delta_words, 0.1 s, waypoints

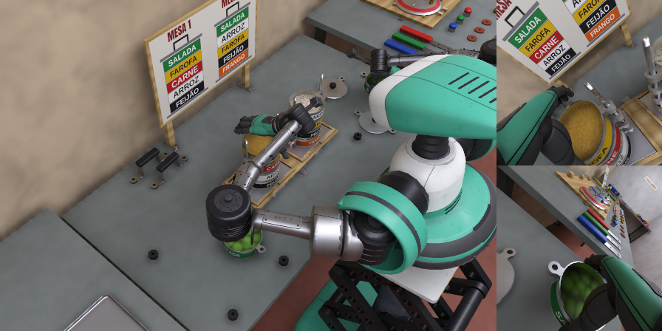R 461 1133 1327, 4 100 7, 57 -8 82, 96, tips 15 -11 122, 21 113 119, 4 110 123, -13 108 121, -28 105 101. L 49 1035 959, -7 100 6, 75 9 -65, 96, tips 15 31 112, 21 -124 112, 4 -124 114, -13 -125 110, -29 -118 91. Base. Camera 1201, 0 76 65, 100 0 0

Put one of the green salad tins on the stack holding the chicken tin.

R left 21 up 29 near 13 ccw 7 close 5t498509502i500495502m500493501r500496501l500500500 L up 31 away 1 tipaway 0t500501499i500499499m500500499r500501501l499498498 B500500500
